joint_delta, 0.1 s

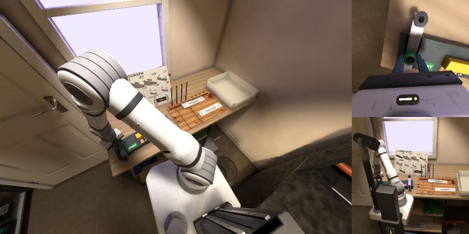R joints -45 37 116 0 27 13, 390 335 83, 0 0 -100, 53 -85 0, 34. Torso joints 554. Base. Head -23 54. Camera -9 122 776, 54 -23 -81, -39 -92 0

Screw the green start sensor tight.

R501500500501499689466 B500500500
